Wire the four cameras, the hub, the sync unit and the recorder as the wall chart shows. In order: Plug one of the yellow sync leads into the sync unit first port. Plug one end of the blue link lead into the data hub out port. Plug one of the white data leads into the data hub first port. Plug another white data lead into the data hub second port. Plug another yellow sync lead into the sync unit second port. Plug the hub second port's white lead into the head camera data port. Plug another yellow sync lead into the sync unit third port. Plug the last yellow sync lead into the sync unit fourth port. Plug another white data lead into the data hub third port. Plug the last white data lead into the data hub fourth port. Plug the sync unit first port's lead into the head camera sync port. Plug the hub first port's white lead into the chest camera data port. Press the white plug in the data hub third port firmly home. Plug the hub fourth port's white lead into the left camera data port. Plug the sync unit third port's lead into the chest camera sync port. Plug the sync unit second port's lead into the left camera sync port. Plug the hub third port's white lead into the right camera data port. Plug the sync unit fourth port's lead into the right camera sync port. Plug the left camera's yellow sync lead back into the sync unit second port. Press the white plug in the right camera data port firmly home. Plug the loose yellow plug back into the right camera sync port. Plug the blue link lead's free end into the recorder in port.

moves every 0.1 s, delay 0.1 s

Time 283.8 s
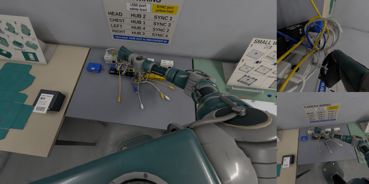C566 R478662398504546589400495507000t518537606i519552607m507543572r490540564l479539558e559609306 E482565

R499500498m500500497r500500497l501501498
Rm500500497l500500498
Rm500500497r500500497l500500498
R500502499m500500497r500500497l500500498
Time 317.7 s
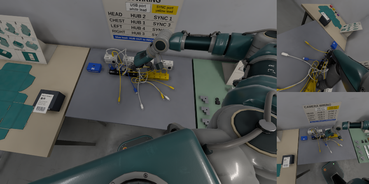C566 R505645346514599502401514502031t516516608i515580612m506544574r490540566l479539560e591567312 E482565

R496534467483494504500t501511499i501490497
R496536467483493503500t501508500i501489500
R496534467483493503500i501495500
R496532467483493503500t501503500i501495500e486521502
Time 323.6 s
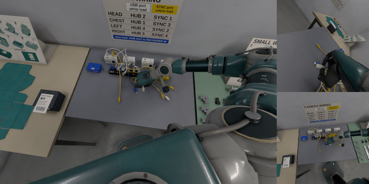C566 R506665334497599514401499488002t518534606i519558608m506545562r490543556l478542551e595576305 E482565

R499487519520504502500
R500486519520505502500
R500486519519505502500
R500486519519504501500t501509495i501490494
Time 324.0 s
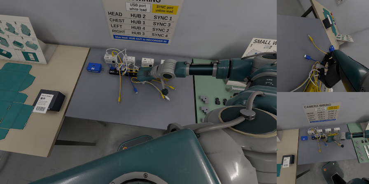C566 R506659345496590543400498495002t518534606i519558608m506545562r490543556l478542551e599578300 E482565

R501487521520504501500t501508496i501491495
R501487522520505501500
R502488526520505500500
R501489531520505500500t501510495i502490494
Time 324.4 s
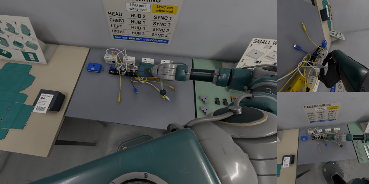C566 R506653356498575566400497501003t518534606i519558608m506545562r490543556l478542551e600586293 E482565

R502492537520505500500t501512494i502488493
R503494541519505499500t502514493i503487492
R504497544517504499500t502515492i503485491
R504500545514503499500t502517490i504484489
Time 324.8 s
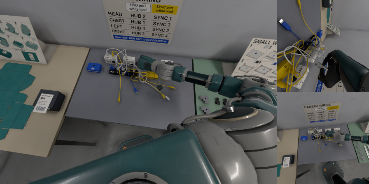C566 R508650373504556583400497506002t519534606i518558608m506545562r490543556l478542551e595596290 E482565

R504505542510502499500
R504509537506501500500
R503513527503501500500
R503515519t500516491i503485491
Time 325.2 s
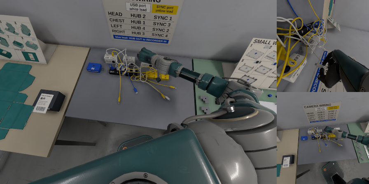C566 R510654389506548588400497508002t519534606i518558608m506545562r490543556l478542551e587603292 E482565

R501515511t500513493i503487492
R501513506t500509495i502490495
R500510502t500508496i502491495
R500506501
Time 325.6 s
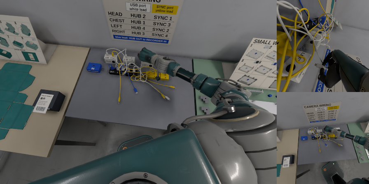C566 R511659393506547588400497508002t518534606i518558608m506545562r490543556l478542551e584606293 E482565

hold
R499500500
hold
hold
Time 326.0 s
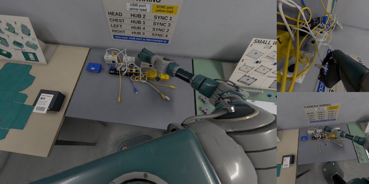C566 R511660393506547588400497508002t518534606i519558608m506545562r490543556l478542551e582607292 E482565

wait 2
R500501497
R499502496501501501500
R499505496501501502500
R499507496
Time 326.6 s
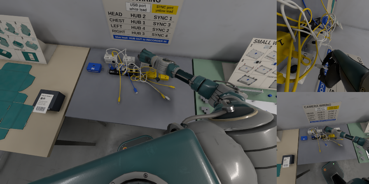C566 R510661393506547588401495509002t518534606i519558608m506545562r490543556l478542551e582608291 E482565

R499508497
R499508498
R500507499
R500507498
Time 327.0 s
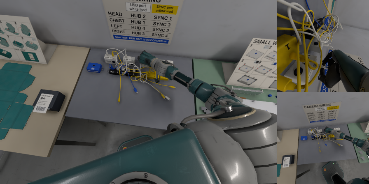C566 R510664392506547588401495509002t517534606i519558608m506545562r490543556l478542551e580611289 E482565

R501507497t502510495i502489494
R501506498t503512494i502488493
Rt504513494i502486492
Rt504514493i501485491
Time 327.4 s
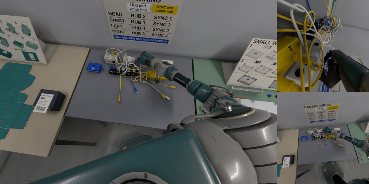C566 R510666392505547588401494509002t515535605i520558609m506545562r490543556l478542551e579613289 E482565

R501504499t504516492i502483489
Rt504517491i504482488
hold
hold
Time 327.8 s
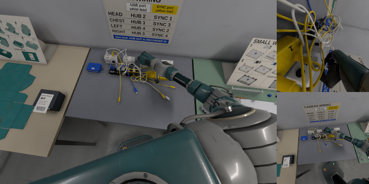C566 R510666392505547588401494509002t515535606i518558609m506545562r490543556l478542551e579613289 E482565

R499503499500500501500
R497503499500500502500
R496503500500501503500
R496503500500500503500
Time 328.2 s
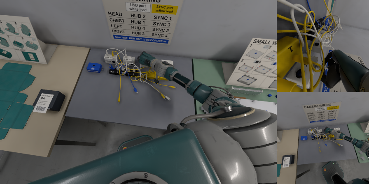C566 R510666393505547588401492510002t515535606i518558609m506545562r490543556l478542551e577614288 E482565

R496503499500500502500
hold
R501503499
R504503499
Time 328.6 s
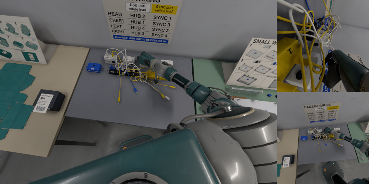C566 R509666393504547588401490509002t515535606i518558609m506545562r490543556l478542551e577614288 E482565

R504503499
hold
hold
hold
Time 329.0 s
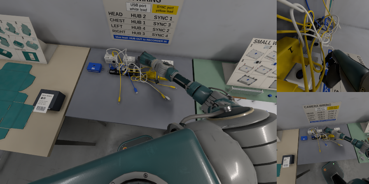C566 R510666393503547588401490509002t515535606i518558609m506545562r490543556l478542551e577614287 E482565

hold
R501502499t504515492i503484489m500500501r500500501l500500501
R501501499t503508496i501491494m500499505r500499504l500500503
R501500499t503500500i500500498m500498510r500498509l501498506
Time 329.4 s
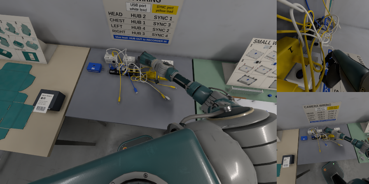C566 R511666393504547588401490509002t516535606i518558609m506545564r490542557l478542552e578614287 E482565

R501498499t502497501i499504499m500500508r500499506l501497507
R500494499500500498500t502497501i500504499m500500506l500499503
R499491500500500497500t501497501i500504500r500500502l500500502
R498488501500500497500t500499500i500502500l500500502
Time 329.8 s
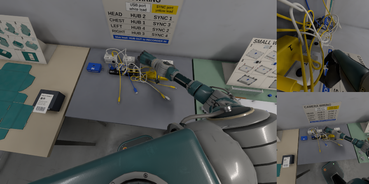C566 R511664392505547588401492510006t518532607i518562608m507544573r490541563l478540557e579612288 E482565

R499490501500500497500i499500500m500500501l501500502
R499492501i500499500r500499501l501500501
R500497499500500499500r500499501
hold
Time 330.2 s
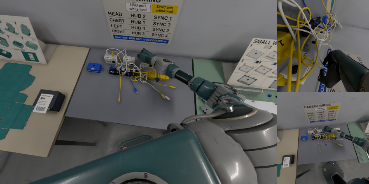C566 R511662393506547588401495510007t518531606i518563608m507544574r490540566l479540559e581609290 E482565

Rt500503500i500497500
Rt500505500i500495500
hold
Ri501495500
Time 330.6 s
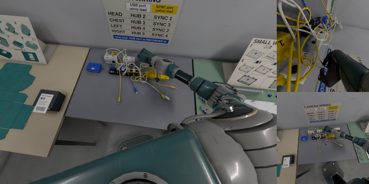C566 R511662393506547588401495510001t518535607i518558608m507544574r490540566l479540559e581609290 E482565

Ri501495500
Rt500501500i501495500
Rt500502500i500495500
Rt500500499i500498499
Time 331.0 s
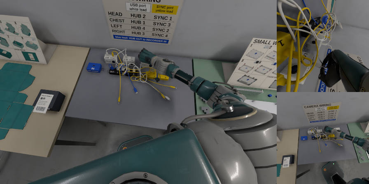C566 R511662393506547588401495510000t517536607i519554609m507544574r490540566l479540559e581609290 E482565

Rt501505497i501495497m500500498r500501498l500500499
Rt501509495i502492495m500500497r500500497l500500497
Ri502491495m500500497
Rm500500497r500500497
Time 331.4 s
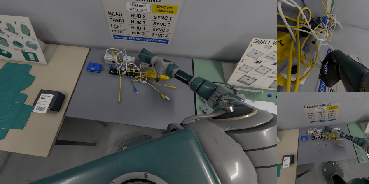C566 R511661393506547588401495510000t518537606i521553608m507544571r490540563l479540557e581609291 E482565

R500501499t501508496m500500497r500500497l501501498
Rt501509495i499491494m500500497l501501498
Rm500500497r500500497l501501498
R500504498m500500497l500500498
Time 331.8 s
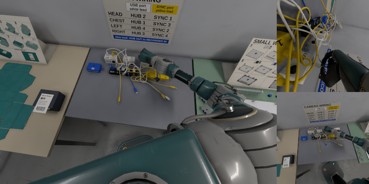C566 R511662393506547588401495510000t517538605i519552608m507544567r490540560l479541555e581609291 E482565

R500505498m500500497r500501497l500500498
R499507497
R500510497m500501498r500501498l500501498
R500512497
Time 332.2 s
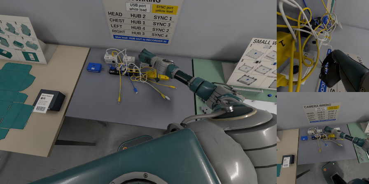C566 R511662394506546588401494509000t516538605i519552607m507544564r490541557l478541552e580610291 E482565

R501512498
R501512498m500500499r500501499
R501511498
hold
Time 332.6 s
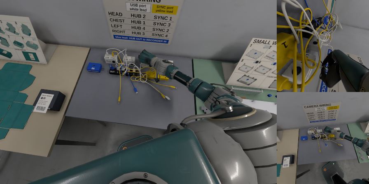C566 R511663394506546588401494509000t515538605i519553607m507545563r490542556l478542551e579611290 E482565

R502511497
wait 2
Rt503507497i501493496m500500501r500501500
R502509497t503500501i500501499m500498503r500500503l500500502
R501508497t502493503i499510501m500500506r500498508l501497505
R501505497t502497502i499505501m500499506l500498505
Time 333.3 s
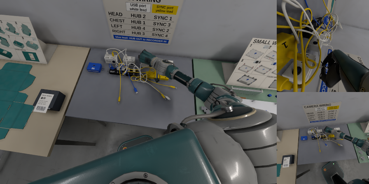C566 R511664394506547588401494510000t516538605i519555607m507544565r490542558l478541552e580611290 E482565

R500502497t501491501i498509501m500500505r500499504l500499503
R499498498t500489500i498514501r500500502l500500502
R499495498t499486501i497521500m499500502r500500502
R499492498t498484504i497519503m499500504l500500502
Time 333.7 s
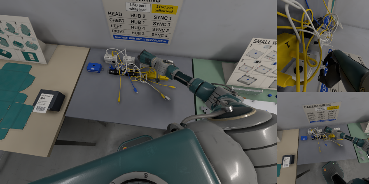C566 R511664393506547588401495510014t517527606i517568608m507543571r490540564l478539557e580610290 E482565

R499493497t497486509i499512508r500500502
R499494497t497489507i499506508l500500502
R499495497l501500501
R499495497t499498501
